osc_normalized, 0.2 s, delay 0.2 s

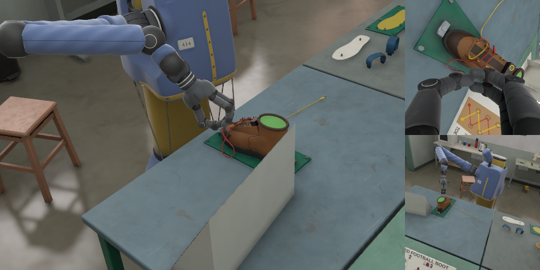R 708 -204 912, 44 42 -79, 48 64 60, 0, tips 0 -7 159, 15 3 160, -15 4 160. Base. Camera 1942 -880 1911, -73 35 -59, 49 87 -9

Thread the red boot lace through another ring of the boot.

[0.001, -0.010, -0.003, 0.000, 0.000, 0.000, 1.00, 0.000, 0.000, 0.000, 0.000, 0.000, 0.000, 0.000, 0.000, 0.000, 0.000, 0.000, 0.000]
